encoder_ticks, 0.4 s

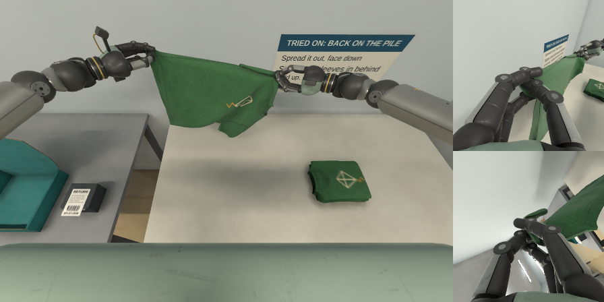R joints 70 60 -86 87 -6 30 -82, 698 -186 438, 50 84 -20, -47 6 -88, 0, tips 0 5 141, 23 -14 139, 0 17 152, -23 -14 139. L joints 52 66 -55 95 -15 21 155, 703 241 516, 65 -75 -12, -76 -64 -11, 0, tips 0 -5 142, 23 13 139, 0 -17 152, -23 13 140. Torso joints 934. Base. Head 0 57. Camera 125 0 847, 54 0 -84, 0 -100 0
2845,2730,1074,3043,1981,2390,1113,0,0,5,141,23,-14,139,0,17,152,-23,-14,139,2643,2795,1428,3133,1880,2288,3813,0,0,-5,142,23,13,139,0,-17,152,-23,13,140,934,0,0,2048,2048,2700

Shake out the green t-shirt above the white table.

2845,2731,1074,3042,1981,2390,1112,0,0,22,128,23,-14,139,0,-16,137,-23,-14,139,2642,2797,1428,3134,1880,2288,3814,0,0,-23,128,23,13,139,0,16,137,-23,14,140,934,0,0,2048,2047,2700
